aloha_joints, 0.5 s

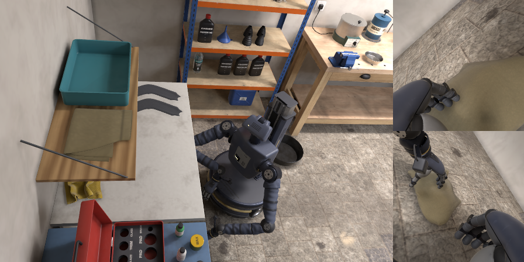R joints 59 25 -108 132 12 -92 97, 324 -11 227, 0 1 -100, 96 27 0, 59, tips 15 10 124, 21 84 125, 4 84 125, -12 85 122, -27 87 109. L joints 33 41 -72 83 26 -25 32, 525 174 67, 8 -4 -100, -87 49 -9, 88, tips 15 5 125, 21 -98 125, 4 -98 125, -12 -99 122, -28 -99 105. Torso joints 111. Base. Camera 1316 750 2204, -47 -49 -73, -80 58 13
[0.576, 0.714, -1.248, 1.445, 0.459, -0.445, 0.564, 0.92, 0.015, 0.005, 0.125, 0.021, -0.098, 0.125, 0.004, -0.098, 0.125, -0.012, -0.099, 0.122, -0.028, -0.099, 0.105, 1.037, 0.434, -1.891, 2.298, 0.204, -1.598, 1.695, 0.62, 0.015, 0.010, 0.124, 0.021, 0.084, 0.125, 0.004, 0.084, 0.125, -0.012, 0.085, 0.122, -0.027, 0.087, 0.109, 0.111, 0.000, 0.000, 0.000]

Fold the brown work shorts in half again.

[0.566, 0.687, -1.250, 1.392, 0.451, -0.412, 0.556, 0.92, 0.015, 0.005, 0.125, 0.021, -0.098, 0.125, 0.004, -0.099, 0.125, -0.013, -0.099, 0.122, -0.028, -0.099, 0.106, 1.037, 0.434, -1.891, 2.297, 0.204, -1.598, 1.695, 0.62, 0.015, 0.010, 0.124, 0.021, 0.085, 0.125, 0.004, 0.084, 0.125, -0.012, 0.086, 0.122, -0.027, 0.087, 0.109, 0.111, 0.000, 0.000, 0.000]
